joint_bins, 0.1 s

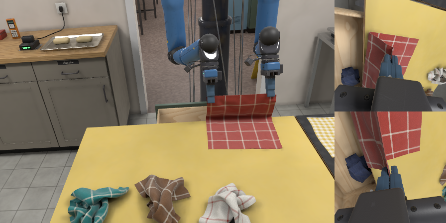R joints -25 -2 126 -10 -102 -69, 444 -85 918, 39 0 -92, 92 0 39, 6. L joints -13 -5 131 -6 -102 101, 446 151 932, 41 0 -91, 91 0 41, 2. Torso joints 681. Base. Camera 1492 -210 1547, -84 -4 -54, -1 100 -7

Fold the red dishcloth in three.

131 133 122 131 123 127 18 130 136 119 130 121 127 0 128 128 128 128
